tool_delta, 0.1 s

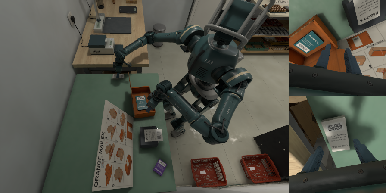R -187 840 781, -21 98 7, 6 9 -99, 72. L 69 702 370, -25 97 -5, -55 -18 -81, 32. Base. Camera 901, 4 84 54, 100 -5 0

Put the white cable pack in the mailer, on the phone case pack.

R506502531499501500496 L500500500 B500500500
